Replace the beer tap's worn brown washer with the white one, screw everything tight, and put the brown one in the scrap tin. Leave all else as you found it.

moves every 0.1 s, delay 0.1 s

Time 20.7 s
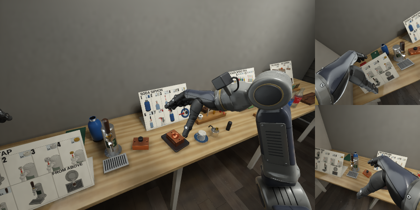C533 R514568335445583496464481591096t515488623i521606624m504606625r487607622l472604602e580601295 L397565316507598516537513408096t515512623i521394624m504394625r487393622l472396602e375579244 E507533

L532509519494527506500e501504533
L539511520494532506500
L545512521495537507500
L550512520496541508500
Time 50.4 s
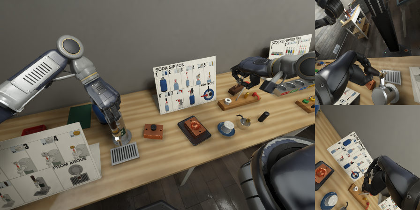C549 R579588357511594532446479581009t518530607i518562608m506545564r490542558l478541552e620569253 L455603326500600500421500562024t515472624i523433625m506433624r490460562l479461557e396565283 E483549

L500499498500498500500t502476492i499512497m499511496r500500497l500500498
L500499498500490500500r500500497l500500498e493499494
L500500498500481500500t503473490i498513496m500512495l500500498
L500500498501475500500t504471489i498514496m500513495r500499498l500499498
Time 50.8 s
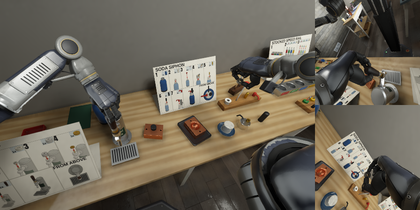C549 R579588357511594532446479581009t518530607i518562608m506545564r490542558l478541552e620569253 L455603326500600499417500556023t514472624i524434625m506433624r490460559l479460554e395564281 E483549

L500499498501472500500t507468487i497515495m500514494l500499498e481503479
L500499499500467500500r500499499
L500499500500461500500t513468487i497513496m499515494r499499499l500499499e478497472
L500499501501453500500t514468487
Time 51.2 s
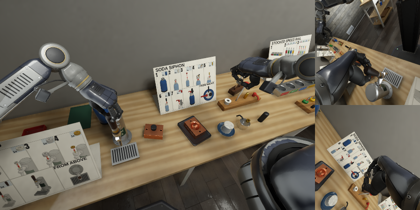C549 R579589358511594532446479581009t518530607i518562608m506545564r490542558l478541552e620570254 L455603326499600499401499510021t508471623i524436624m506433624r490459557l478459551e384566270 E483549

L499499501501448500500e477483465
L500500499501450499500i497515495r500499499e485467471
L500500498501455499500
L500500498500459500500e500459489
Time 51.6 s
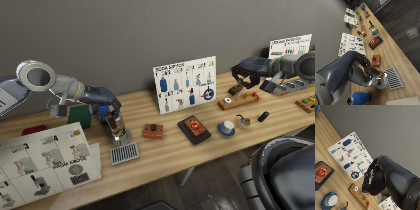C549 R579588358511594532446479581009t518530607i518562608m506545564r490542558l478541552e620569254 L455603326499600500419500441022t516471624i525434625m505434624r490458556l478458551e377553257 E483549

L500500499500461500500e504473499
L500500499500462500500e505496509
L500500499500460499500e508511519
L500500499500456500500t505469487i497517494m500513495r500499500e514505529
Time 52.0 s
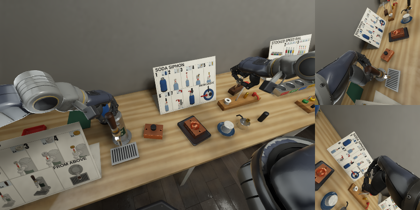C549 R579588358511594532446479581009t518530607i518562608m506545564r490542558l478541552e620569254 L455603326500600500465500406022t516471624i525434625m505435624r490458556l478458551e379549260 E483549

Rt499501499i501495497 L500500500500453500500
L500500500500449500500e534484543
L500500500499446501500
L499500500499444501500e545492544
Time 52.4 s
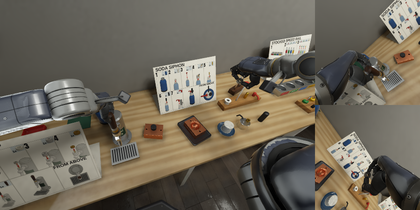C549 R579588358511594532446479581009t517530607i518562608m506545564r490542558l478541552e620569254 L455603326501600500536500407022t516472624i525434625m505435624r490457556l478458551e392544277 E483549

L499500500500445501500e548486536
L499500500500451501500e543477524
L499499499499460501500e533484516
L498499499499476500500
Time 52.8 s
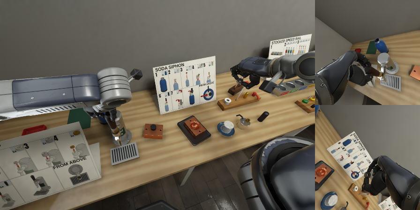C549 R579588358511594532446479581009t517530607i518562608m506545564r490542558l478541552e620569254 L455603326500600501587500450022t515472624i524434625m505435624r490457556l478458551e406539287 E483549

L498500499499491500500
hold
hold
L499500499500500500500
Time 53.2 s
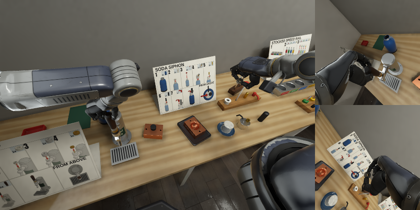C549 R579588358511594532446479581009t517530607i518562608m506545564r490542558l478541552e620569254 L455603326500600501595500469022t515472624i524434625m505435624r490457556l478458551e410538289 E483549

hold
hold
hold
Lt504472489i497514495m501510495e502497500
L498500500499499500500t502488497i499506499m501504499e504493499
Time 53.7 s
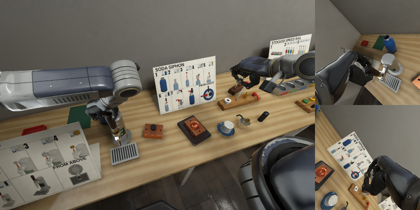C549 R579588358511594532446479581009t517530607i518562608m506545564r490542558l478541552e620569254 L455603326500600501595500469022t515472624i524434625m505435624r490457556l478458551e410538289 E483549

Lt500501500i500499500m500499500e504492499
L498499499499499500500t500501500i500498500m499498500
L499500499499499500500t500502500i500497500m499497500e503496500
L499500499499502500500t501502500i500496500m500496500
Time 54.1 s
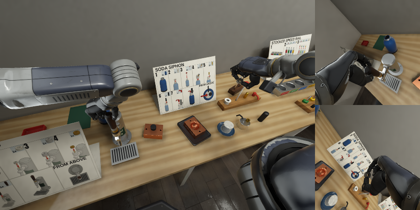C549 R579588358511594532446479581009t517530607i518562608m506545564r490542558l478541552e620569254 L455603326500600501595500470027t515475624i524433625m505434624r490457556l478458551e411535288 E483549

L499500498499516500500t501505500i500495500m501495501r500502503l501502502
L499500498500533500500t501505500r500503504l501502503
L499499498500545499500t500503500m501497500r500502507l500502505
L499499497500552499500m501498500l500501504e457509470
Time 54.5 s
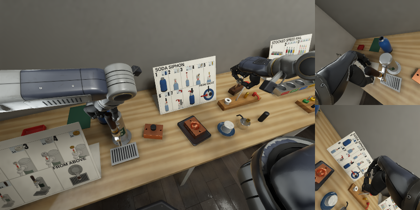C549 R579588357511594532446479581009t517530607i518562608m506545564r490542558l478541552e620569254 L455603326500600500580500440037t516480624i524428625m505428625r490460560l479460554e403533282 E483549

L499499498500554500500t500499500r500500504
L500500498500553500500r500500502l501500502e455530464
L500500499500549499500r500500502
L499499499501546499500i499499500l500500502
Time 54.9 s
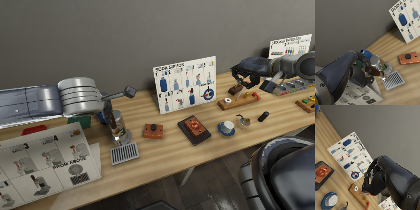C549 R579588358511594532446479581009t517530607i518562608m506545564r490542558l478541552e620569254 L455603326499600499523499403038t516480624i524427625m506427625r490460564l479461557e389540271 E483549

L499499499501544499500r500500501
L500499499500541499500e485521479
L500499500500539499500
L499500500500540499500
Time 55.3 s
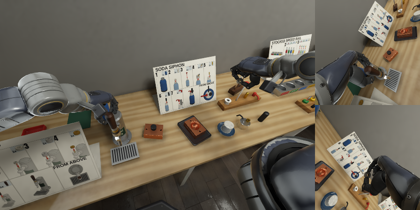C549 R579588358511594532446479581009t517530607i518562608m506545564r490542558l478541552e620569254 L455603326499600500458499409038t516480624i523427625m506427625r490460566l478461559e378550259 E483549

Re500500502 L499500499500542499500e500524505
L499500499500544500500
L500499499500548500500e513520525
L500500498500553500500
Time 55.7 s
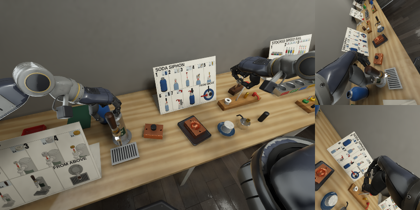C549 R579588358511594532446479581009t517530607i518562608m506545564r490542558l478541552e620569254 L455603326500600499409499459038t516480624i523426625m506427625r490460566l478461559e380563263 E483549

L500499499500555500500e526510538
L500500499500555500500t499496500i500503500m500504500
L500500499500549500500t499490500i500510500m500510500e533495538
L500500498500541501500t500496500i500501500m500502500
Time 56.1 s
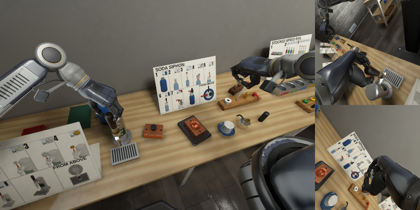C549 R579588358511594532446479581009t517530607i518562608m506545564r490542558l478541552e620569254 L455603326501600500407501538034t515478624i523428625m506429625r490460566l478461559e392565279 E483549

L499499498501525501500t500499500i500501500m500502500
Lt500496499i500502499m500502499
L499500498500502501500t501489497i500507499m500506498r500500498l501500498
L499500498500498501500t501483495i499509498m500508497r500500497
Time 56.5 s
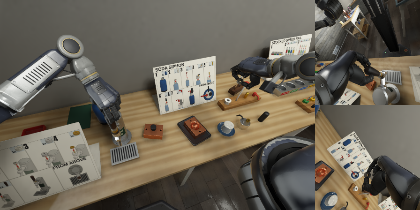C549 R579588357511594532446479581009t517530607i518562608m506545564r490542558l478541552e620569254 L455603326500600500423500564027t515474624i523432625m506433625r490460566l478461559e396565283 E483549

L499499499500484500500l501499497e489501490
L499499498500467500500m499508498r500500497
L499499498500455500500t502485496r500500497l501500498e470502468
L499499498501448500500r500500497l500500498
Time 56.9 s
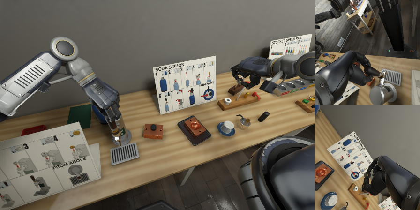C549 R579588357511594532446479581009t517530607i518562608m506545564r490542558l478541552e620569254 L455603326499600499406500535024t515473624i523434625m506434625r490460562l479460556e388565275 E483549

L499500499501445500500r500500497l500500498e471495460
L499500499501446500500
L499499499501451500500r500499497l500499498e484472471
L499499499501456500500e491459478
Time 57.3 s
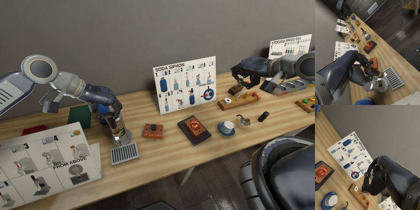C549 R579588358511594532446479581009t517530607i518562608m506545564r490542558l478541552e620569254 L455603326499600500410499457024t515473624i523434625m506434625r490460559l479460553e378559260 E483549

L499500499500459500500
L499500499500460500500r499499499l500499499e503468496
L499500499500461500500e504489506
L499500499500460500500e507508518
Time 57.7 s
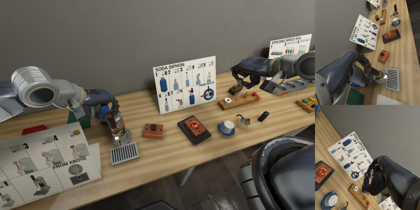C549 R579588358511594532446479581009t517530607i518562608m506545564r490542558l478541552e620569254 L455602326499600499445499417024t515473624i523433625m506434625r490459557l478459552e378546257 E483549

L499500499500456500500r500499499e514509529
L499500499501452500500
L499500499501448500500
L499499499500445500500e543486546
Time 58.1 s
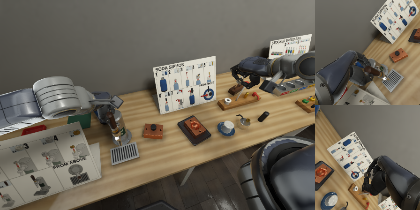C549 R579588358511594532446479581009t517530607i518562608m506545564r490542558l478541552e620569254 L455602326500600500516500401024t516473624i523434625m506434625r490458556l478458551e388546272 E483549

L499500499499444500500e547483542
L499500499500446501500e548478534
L499499499500451501500e543478524
L499499499500460500500t500489497i499505499m500505498e533484515
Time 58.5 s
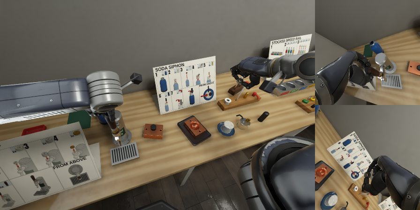C549 R579588358511594532446479581009t517530607i518562608m506545564r490542558l478541552e620569254 L455603326500600500583500444024t515473624i523434625m505434625r490458556l478458551e406538287 E483549

L498499499500477500500t500497500i500501500m500502500
Lt501501500i500499500m500499500
Lt501502500i500497500m500498500
L499500498499499499500t501502500i500496500m500496500
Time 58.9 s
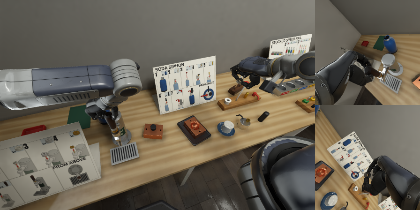C549 R579588357511594532446479581009t517530607i518562608m506545564r490542558l478541552e620569254 L455602326499600501595501469026t514475624i523433625m505434625r490458556l478458551e411536288 E483549

Lt501503500i500496500m500496500
L500500499500503500500i500498500m500497500
L500500499500518500500m500497500r500500501e491493492
L499500498500534500500t500501500i500499500r500502503l500502504
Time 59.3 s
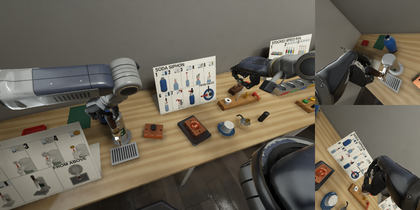C549 R579588358511594532446479581009t517530607i518562608m506545564r490542558l478541552e620569254 L455602326500600500594500465034t516478624i523429625m506429625r490458556l478458551e409535287 E483549

L498499497500546500500i500498500r500502506l500501503
L499499497500553499500t499501500m501499500r500501504l501502504e455511469
L499500498500555499500l501501504
L499500499500554499500r500500502l501501504
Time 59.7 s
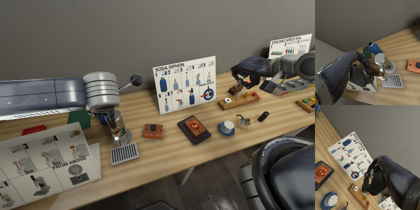C549 R579588357511594532446479581009t517530607i518562608m506545564r490542558l478541552e620569254 L455602326500600499557500418037t516479624i523427625m506427625r490460561l478460555e397536279 E483549

L500499499501549499500l500500503e464518460
L500499499501545499500r500500502
L500499499500542499500r500500502l500500501
L499499500500540499500r500500502e485521480
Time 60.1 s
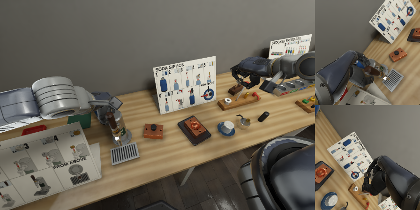C549 R579588358511594532446479581009t517530607i518562608m506545564r490542558l478541552e620569254 L455603326499600499478499403037t515479624i523427625m507427625r490460564l478461559e380547260 E483549

L499499500500540499500r500500502
L499499500500540499500
L499500499501541499500e500538507
L500500499501544500500
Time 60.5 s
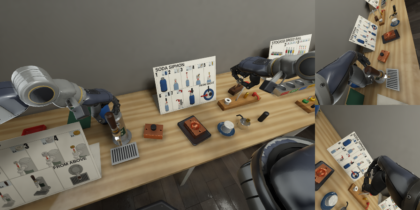C549 R579588358511594532446479581009t517530607i518562608m506545564r490542558l478541552e620569254 L455602326500600499427499432037t515479624i523427625m507427625r490460566l479461559e378559258 E483549

L500500499500549500500
L500500499500554500500
Rt500502498i501496498 L500500498500556500500e527504539
L500500498500554501500t500495500i500504500m500505500
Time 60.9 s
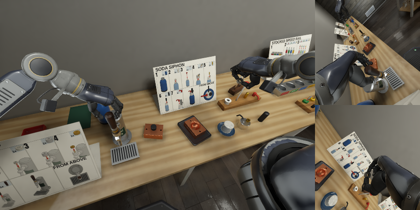C549 R579588358511594532446479581009t517530607i518562608m506545564r490542558l478541552e620569254 L455602326500600500400500501037t515479624i523427625m507427625r490460566l479461559e386567272 E483549

L500499499500548501500i500510500
L500499499500539500500m500505500e528494528
L499499498500523501500t500496500i500504500m500505500
L498500498t500499500i500500499m500501500
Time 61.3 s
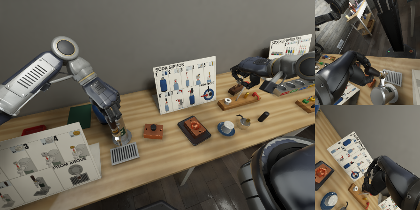C549 R579588357511594532446479581009t517530606i518562608m506545564r490542558l478541552e620569254 L455602326501600500419501558028t515476624i524434625m506432625r490460566l479461559e395566282 E483549

Lt501492498i500503499m500502499r500500499l500500499
Lt501486497i499506499m500504498r500500497l501500497
L499500499500500500500t501489497
Lt501489497i499507498m500506498r500500497l501499497
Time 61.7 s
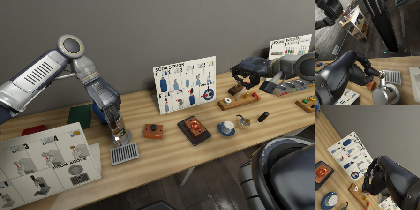C549 R579588357511594532446479581009t517530606i518562608m506545564r490542558l478541552e620569254 L455603326500600500423500563026t515474624i524434625m507433625r490460565l479461558e397565283 E483549

L499500499501497500500i499508498r500500497l501499497
L499500499501482500500
L499500499500466500500r500500497l500500498e477503478
L499500499500454500500t502487497m499506498l500500498
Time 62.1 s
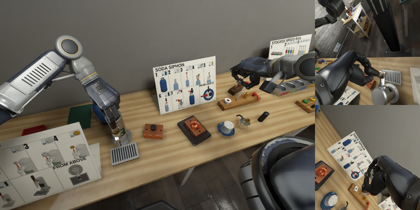C549 R579589357511594532446479581009t517530606i518562608m506545564r490542558l478541552e620569254 L455603326500600500413500548025t515474624i524434625m507434625r490460561l479460554e391566278 E483549

L498500499501448500500t502485497i499508498m499507498r500499497l500500498e469503462
L498500499501445500500t503484496i498509497m499508497l500499498
L499500499501445500500e476487463
L499500499501450500500i498510497r500499499e483470470
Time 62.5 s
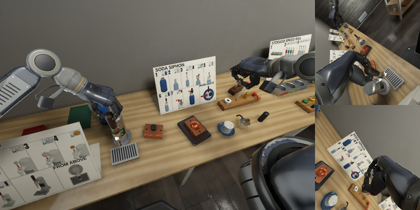C549 R579589358511594532446479581009t517530606i518562608m506545564r490542558l478541552e620569254 L455603326499600500404499473024t515473624i524434625m506434625r490459558l479459552e380565263 E483549

L499500499501455499500l500499499e490462479
L499499499500458499500
L499500499500459500500t501484496m500507498r499499499
L499500498500460500500e506486508
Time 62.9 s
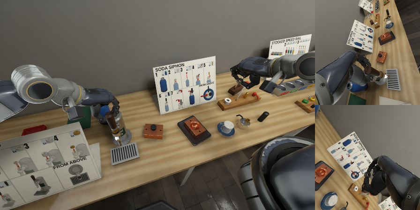C549 R579589358511594532446479581009t517530606i518562608m506545564r490542558l478541552e620569254 L455603326500600499441499419024t516473624i524434625m506434625r490458557l478458551e378549257 E483549

L499500498500458500500e509503519
L499500499500455500500
L499500499500452500500
L499500499500449501500
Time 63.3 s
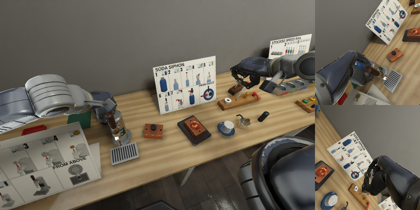C549 R579588358511594532446479581009t517530606i518562608m506545564r490542558l478541552e620569254 L455602326500600499493499400024t515473624i524434625m506434625r490458556l478458551e382548264 E483549

L499500499500446501500e542487545
L499500499500444501500e547489542
L499500498500447500500e546484532
L499500498500453500500e540480521
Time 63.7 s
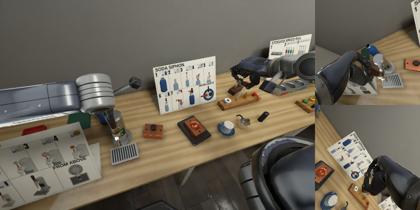C549 R579588358511594532446479581009t517530606i518562608m506545564r490542558l478541552e620569254 L455602326500600500574500432024t515474624i524434625m506434625r490458556l478458551e403540285 E483549

L499499498500464500500t501490498i499506499m500504499e531481512
L499499498500481500500t500498500i500501500m500501500
L499500498500494500500t500501500i500499500m500499500
L499500498t500502500i500498500m500498500
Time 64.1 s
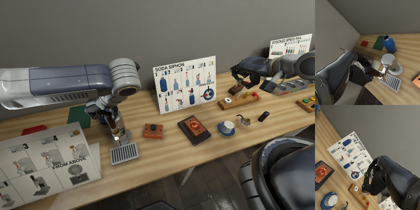C549 R579588357511594532446479581009t517530606i518562608m506545564r490542558l478541552e620569254 L455602326500600500595500469026t514475625i524434625m506434626r490458556l478458551e411536288 E483549

L499500498500499500500t500503500i500496500m500496500
Lt500504500i500495500m500494500r500501501l500501501
L500500499500506500500r500503503
L500500499500522500500t501502500i500497500r500501506l501502505e488494491
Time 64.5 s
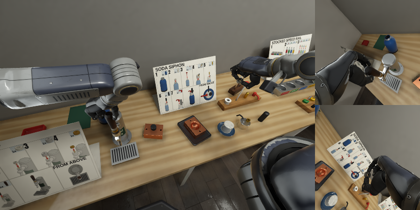C549 R579588358511594532446479581009t517530606i518562608m506545564r490542558l478541552e620569254 L455602326500600500595500470035t514479625i524429625m506428625r490458557l478459551e411536288 E483549

L499499499500537500500r500501505l501501504
L498499498500547500500
L498500498500553499500r500500502l501501503e455513468
L499500498500555499500r500500502
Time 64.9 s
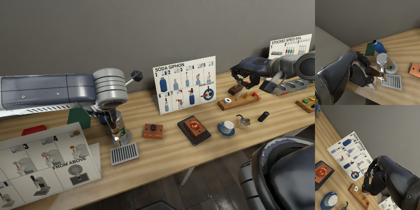C549 R579588357511594532446479581009t517530606i518562608m506545564r490542558l478541552e620569254 L455602326499600499562500422038t515480625i524427625m506427625r490460562l479460556e396536278 E483549

L499499499500553499500r500500502e457518458
L500499499501548499500r500500502l500500502
L500499498501545499500r500500502e473520466
L500499499500542499500
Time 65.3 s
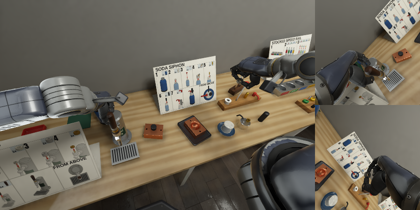C549 R579588358511594532446479581009t517530606i518562608m506545564r490542558l478541552e620569254 L455602326499600499491499400038t515480625i524427625m506427625r490460565l479461559e381544262 E483549

Rt501501499 L499499500500540499500
L499499500500540499500
L499499499500540499500
L499500499500542500500
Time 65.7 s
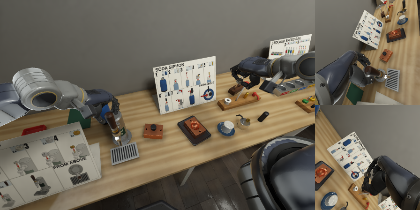C549 R579588358511594532446479581009t518530606i518562608m506545564r490542558l478541552e620569254 L455602326500600499435499424038t515480625i524427625m506427625r490460566l479461559e377556258 E483549

L500500499501545500500
L500500499500550500500
L500500499500554500500
L500500499500555500500e528505539
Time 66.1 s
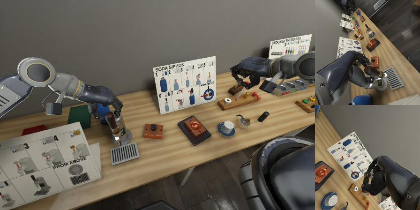C549 R579588358511594532446479581009t518530606i518562608m506545564r490542558l478541552e620569254 L455602326500600499401500484038t515480625i524427625m506427625r490460566l479461559e384568269 E483549

L500500498500553500500t500494500i500505500m500505500
L500499498500548501500e532493535
L500499498500536501500t500495500i500505500m500505500
L499499499500519501500t500495500i500505500m500505500
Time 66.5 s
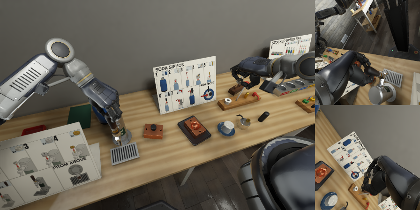C549 R579588357511594532446479581009t518530606i518562608m506545564r490542558l478541552e620569254 L455602326500600500417501555029t515475625i524431625m506431625r490460566l479461559e396566282 E483549

Lt500499500i500501500m500501500
L499500498501502501500t500493498i500502499m500502499r500500499
L499500498501495500500t500487496i499505498m500505497r500500497l500499498e496498497
L499500499500479500500t501482495i499508498m500508497l501500497
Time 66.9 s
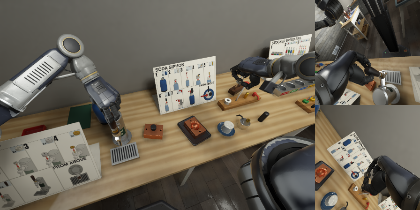C549 R579588357511594532446479581009t518530606i518562608m506545564r490542558l478541552e620569254 L455602326500600500423500564026t516474625i524433625m506433625r490460565l479461559e396566283 E483549

L499499499500463500500t501483495i499507498r500500497l501499497e474504474
L499499498500452500500m500508497r500500497l501499498
L499499498500446500500r500500497l500500498e469501461
L499499499501445500500i499507498r500500497l500500498
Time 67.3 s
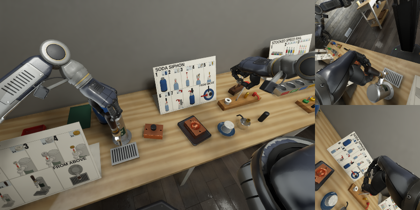C549 R579588357511594532446479581009t518530606i518562608m506545564r490542558l478541552e620569254 L455602326499600499400500510024t514473624i524434625m506433625r490460562l479460556e384566269 E483549

L499499499501447500500t503484496r500499497l500500498e477482464
L499499499501451500500e485468473
L499499499500456500500r500499498l500499498e492460481
L499499499500459500500
